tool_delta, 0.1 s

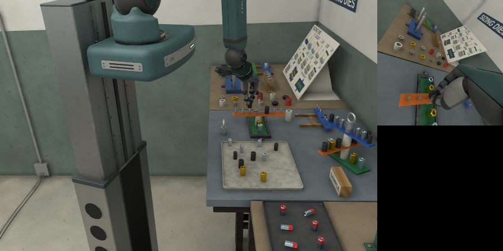R 219 548 1259, 4 100 -3, 66 0 75, 5, tips 16 32 124, 16 59 126, 7 44 63. Base. Camera 662, -2 46 89, 100 4 0

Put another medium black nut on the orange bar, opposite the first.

R500500508500500500495t501511497i501489496m500500500 B500500500
